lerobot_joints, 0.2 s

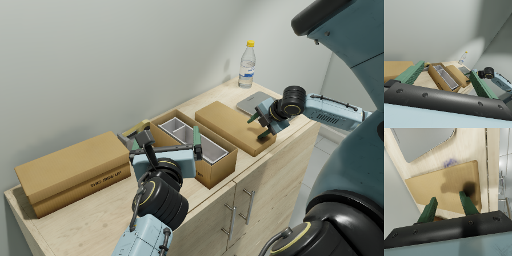R joints 19 47 -27 112 31 -76 -51, 486 -320 65, 55 -3 -83, -83 4 -55, 54. L joints 27 69 -33 144 29 -26 -126, 410 146 328, 72 -69 -11, -67 -72 15, 110. Torso joints 362. Camera -23 504 782, 56 -56 -61, -69 -72 2
{"right_j1.pos": 18.7, "right_j2.pos": 47.4, "right_j3.pos": -27.3, "right_j4.pos": 112.5, "right_j5.pos": 30.7, "right_j6.pos": -75.7, "right_j7.pos": -51.2, "right_grip.pos": 49, "left_j1.pos": 26.8, "left_j2.pos": 69.4, "left_j3.pos": -33.2, "left_j4.pos": 143.7, "left_j5.pos": 28.5, "left_j6.pos": -25.9, "left_j7.pos": -125.7, "left_grip.pos": 100, "t1.pos": 362.0}

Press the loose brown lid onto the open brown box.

{"right_j1.pos": 17.1, "right_j2.pos": 48.3, "right_j3.pos": -27.1, "right_j4.pos": 113.9, "right_j5.pos": 30.9, "right_j6.pos": -75.7, "right_j7.pos": -50.4, "right_grip.pos": 50, "left_j1.pos": 27.0, "left_j2.pos": 69.3, "left_j3.pos": -33.3, "left_j4.pos": 143.6, "left_j5.pos": 28.6, "left_j6.pos": -26.1, "left_j7.pos": -125.8, "left_grip.pos": 100, "t1.pos": 361.9}
